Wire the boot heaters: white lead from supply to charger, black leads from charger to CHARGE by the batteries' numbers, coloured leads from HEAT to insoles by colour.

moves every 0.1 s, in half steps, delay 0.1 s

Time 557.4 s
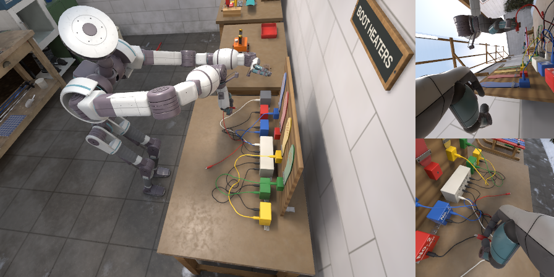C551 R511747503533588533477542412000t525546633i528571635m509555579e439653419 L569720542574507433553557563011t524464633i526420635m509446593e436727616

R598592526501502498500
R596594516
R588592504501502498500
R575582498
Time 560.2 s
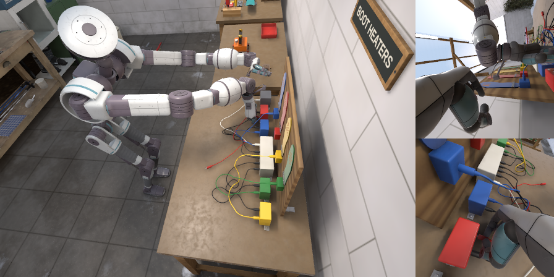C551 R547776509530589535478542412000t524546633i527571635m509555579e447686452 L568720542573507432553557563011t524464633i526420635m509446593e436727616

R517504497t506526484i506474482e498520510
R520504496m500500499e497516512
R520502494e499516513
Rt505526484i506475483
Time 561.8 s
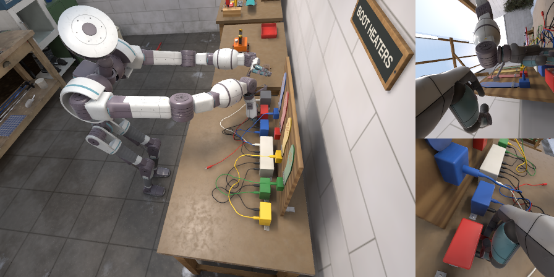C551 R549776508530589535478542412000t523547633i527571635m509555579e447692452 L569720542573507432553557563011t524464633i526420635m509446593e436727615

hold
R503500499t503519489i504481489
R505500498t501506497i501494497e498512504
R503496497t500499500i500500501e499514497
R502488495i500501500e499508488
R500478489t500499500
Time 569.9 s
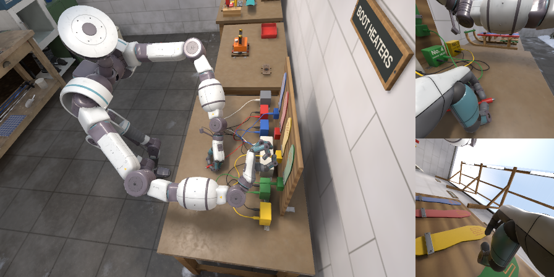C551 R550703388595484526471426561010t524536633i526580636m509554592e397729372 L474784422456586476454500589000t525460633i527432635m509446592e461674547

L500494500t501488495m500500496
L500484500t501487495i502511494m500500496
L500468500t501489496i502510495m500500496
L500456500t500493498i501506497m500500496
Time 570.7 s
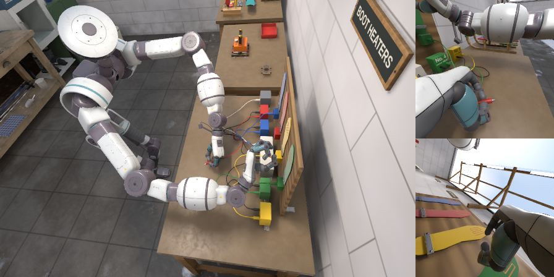C551 R550703388595484526471426561010t524536633i526580636m509554592e397729372 L474773422456586476454501589000t524458633i527432635m509446582e460666548

L500500500
hold
hold
L510478507
L523454517502496501500
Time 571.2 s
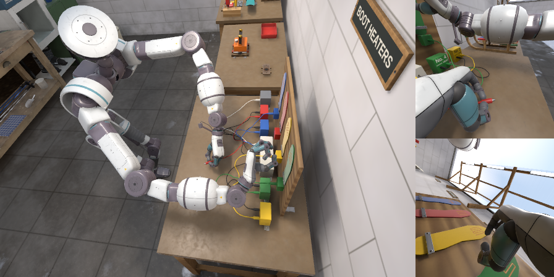C551 R550703388595484526471426561010t524536633i526580636m509554592e397729372 L474773422456586476454501589000t524458633i527432635m509445579e460665548

L540426529504478502500t501494498i501506497m500499499
L545416537507458503500i501505498
L544416535509442504500i501506497
L537432530511434505500t502493497i502507496
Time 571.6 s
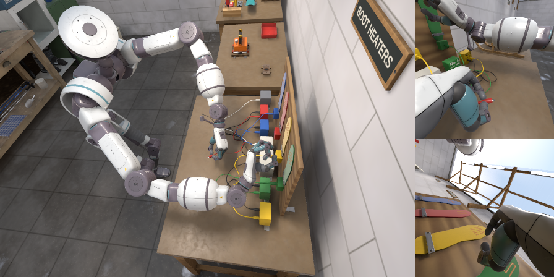C551 R550704388595484527471426561010t524536633i526580636m509554592e397729372 L481760427458586472441498581000t524458633i527432635m509444579e458649551

L527460519509448504500t502491496i502508495
L517480510507466503500t502490496i502509495
L510494507505478504500t502489495i501510494
L512490508504480502500t502488494i502512493
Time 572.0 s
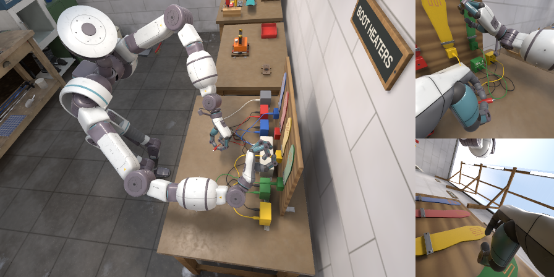C551 R549703388595484526471426561010t524536633i526580636m509554592e397729372 L486750431467586462417492555000t525458633i528432635m509444578e448626542

L510488507502482501500t501492496i501508495
L507486503502482501500t501493497i501507496e481474478
L507488503502482501500t501495498i499505497e486480487
L510486507504476502500e485478493
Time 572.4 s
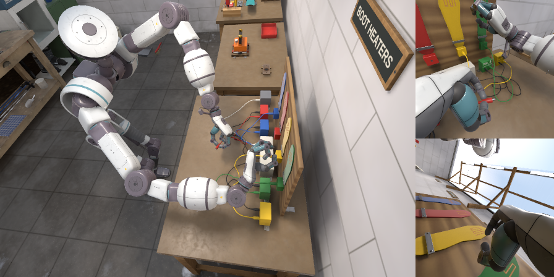C551 R550703388595484527471426561010t524536633i526580636m509554592e397729372 L489748432471586459410490543000t524458633i528432635m509444578e444620537

L521478512506456507500e475468482
L529468517506436511500t501494498i501506497e467458476
L535462520503422512500t501493497i501507496e476468489
L534464517503420512500t502492497i502508496e502496516
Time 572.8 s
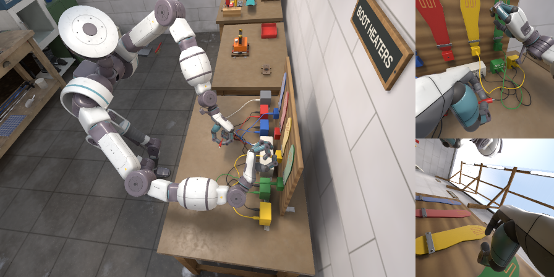C551 R550704388595484527471426561010t524536633i526580636m509554592e397729372 L493743434479586454402485516000t525458633i527432635m509444578e440614535

L537470516501422512500t502490496i502509495e526526536
L541472516500424511500t502489495i502510494e537544540
L544474515497424512500t502488494i502512493e541558531
L544476513495422511500e541568525
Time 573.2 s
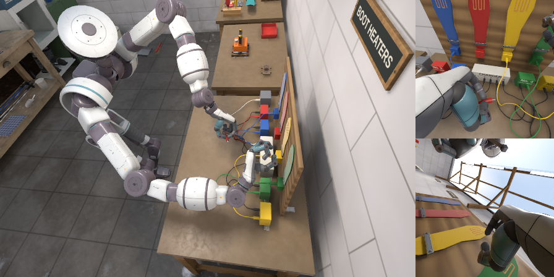C551 R550703388595484526471426561010t524536633i526580636m509554592e397729372 L501737437498585448410476463000t525458633i528432635m509444578e443617540

L549476513493422510500t502487494e542578519
L553478513492424508500e542588510
L561482516490424507500e540598503
L563490517489428506500e534594493
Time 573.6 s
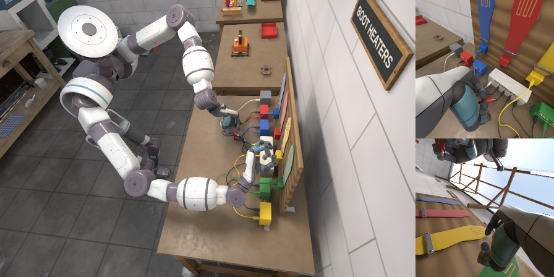C551 R550703388595484526471426561010t524536633i526580636m509554592e397729372 L511732441519584449443467424000t525458633i528432635m509444578e451632545

L555498514492444503500e521572487
L541502505496464500500e522582495
Re500502500 L532504501496474498500e528624510
L534504507494474499500e528654515
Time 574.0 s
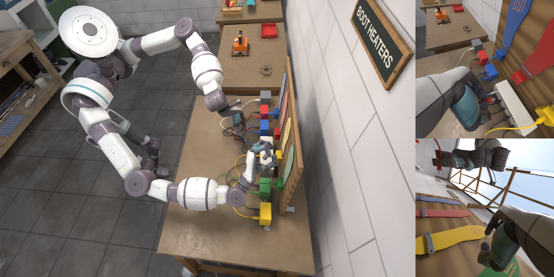C551 R550704388595484526471426561010t524536633i526580636m509554592e397729372 L522731444534583456477461411000t525458633i528432635m509444578e457649543

L539504511494474499500e517646501
L552518517496476498500e505626489
L580540518497480497500e498590475
L597560517497486497500e494556464
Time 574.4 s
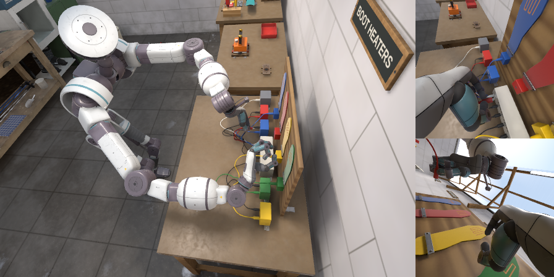C551 R550703388595484526471426561010t524536633i526580636m509554592e397729372 L529732446540582460493459409000t525458633i528432636m509444578e460676544

L595568512e492536459
L576562507
L551546503
L530526500
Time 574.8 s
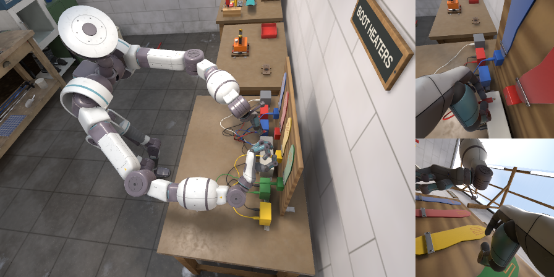C551 R550704388595484526471426561010t524536633i526580636m509554592e397729372 L547745448542582461498458409000t525458633i528432636m509444578e459686535

hold
Lt502489495i501511494
Lt502492497i501508496
Lt502494498i501506497
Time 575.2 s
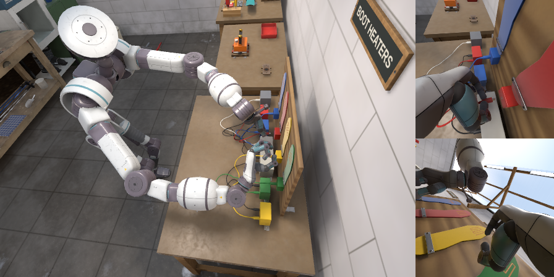C551 R550703388595484526471426561010t524536633i526580636m509554592e397729372 L551748448543581461498458409000t525458633i528432636m509444578e458688533

Li501506497
hold
L504500500500500504500
L511496500501506512500
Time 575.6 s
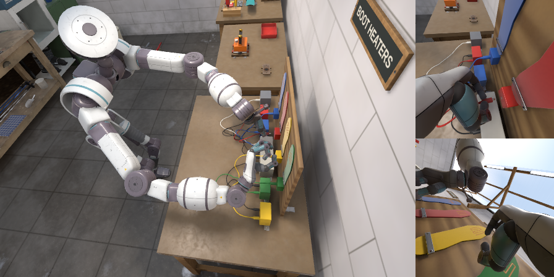C551 R550703388595484526471426561010t524536633i526580636m509554592e397729372 L551748449544581461498458409000t526458633i528432636m509444578e458688533

L515496500502508514500
L516496498
L514500498i501507497
L512500497i501506497
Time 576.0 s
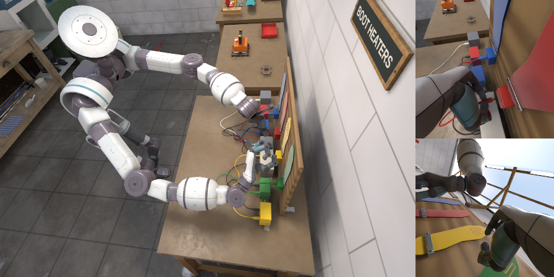C551 R550703388595484526471426561010t524536633i526580636m509554592e397729372 L553748449536585460498458409000t526458633i527432636m509444578e457687528

L512500499
L513500499
L512500499
Li501507496
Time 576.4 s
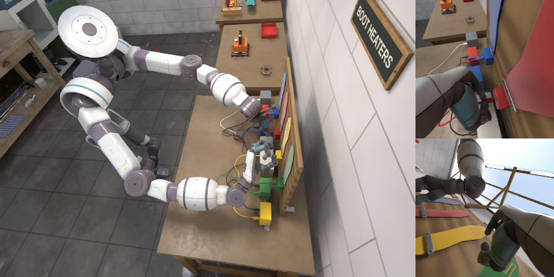C551 R550703388595484526471426561010t524536633i526580636m509554592e397729372 L556748448536585460498458409000t526458633i527432636m509444578e456687524

Lt501492497i502508496
Lt501490496i502509495
Lt501489495i502510494
Lt501488494i502512493
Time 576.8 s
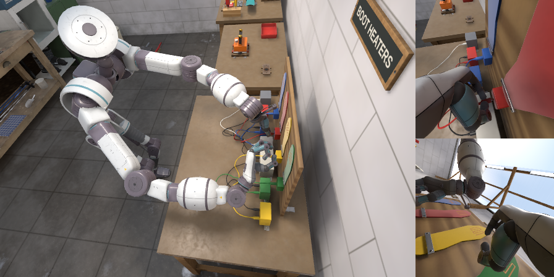C551 R550703388595484526471426561010t524536633i526580636m509554592e397729372 L557748448536584460498458409000t526458633i528432636m509444578e456687523

L504500502t502482491i503517489m500500501
L506500501t504473484i506525482
L512500499t504472483i506526481
L513500499t505471483i506527480
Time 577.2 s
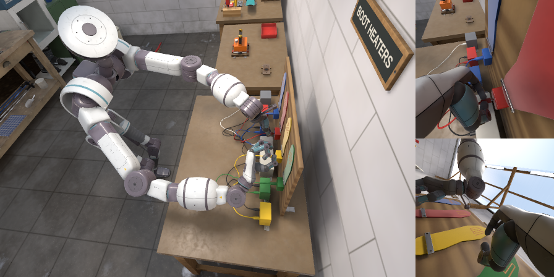C551 R550703388595484526471426561010t524536633i526580636m509554592e397729372 L557747448536584460498458409000t525457633i528432636m509444579e455687523

L515502500
L517502501m500500499
L514502502
L510502502
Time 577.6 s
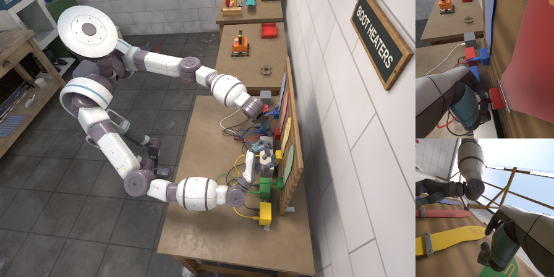C551 R550703388595484526471426561010t524536633i526580636m509554592e397729372 L559747447536584460497458409000t525457634i527432637m509444579e454687519

hold
hold
L505502502
L501502503
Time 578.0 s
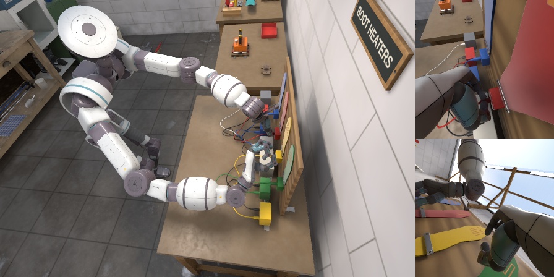C551 R550703388595484526471426561010t524536633i526580636m509554592e397729372 L559747448536584460497458409000t524457634i527432637m509444578e454687519

L498502504
hold
hold
hold
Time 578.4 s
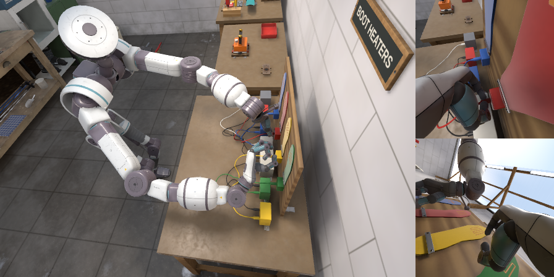C551 R550704388595484526471426561010t524536633i526580636m509554592e397729372 L559747448536584460497458409000t525457634i527432637m509444578e455687521

L504502502t502485492i503515491
L506502501t500500499i500501500
L506496505t500501500i500499500
L506488507t500501500
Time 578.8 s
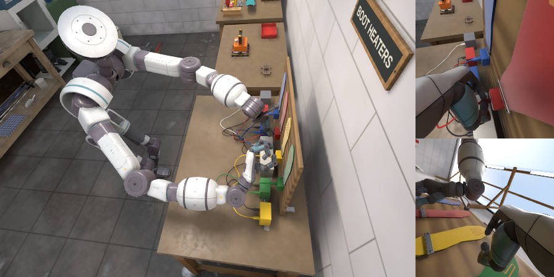C551 R550703388595484526471426561010t524536633i526580636m509554592e397729372 L559747448536584460498458409000t524458634i528432637m509444578e454687520

L501478512t501501500i500499500
R497500501 L496468514t501501500i500498500
R484494502 L488460517t500504499i499493499m500501505e513476539
R472492503 L480462515t500507500i499490499m500501507e514476543
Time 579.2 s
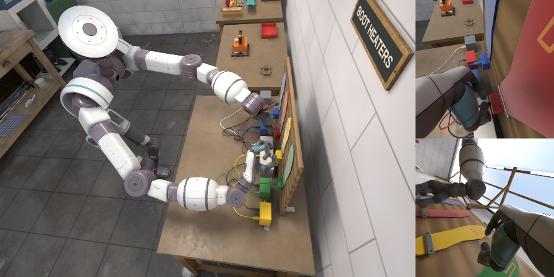C551 R550703388595484527471426561010t524536633i526580636m509554592e397729372 L559742450536584460498458409002t525459634i527430637m509444578e456685523

R477494503 L483476508t499507500i498491499m500500507
R490500502 Lt499504500i499494499m500500508
L501502498t500500499m499500507
Lt500498500m499501506
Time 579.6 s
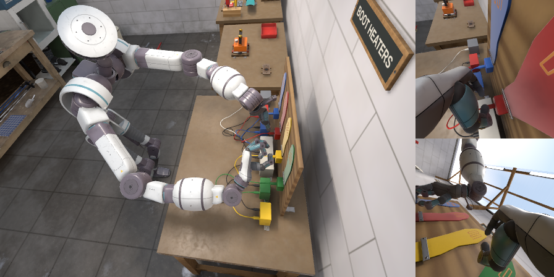C551 R546702388595484526471426561010t524536633i526580636m509554592e393730369 L556738452537584460498458409013t524466634i526420635m509445588e457682529

Lt500498500
hold
R497496501 Li500501500
R498498499 L498498499
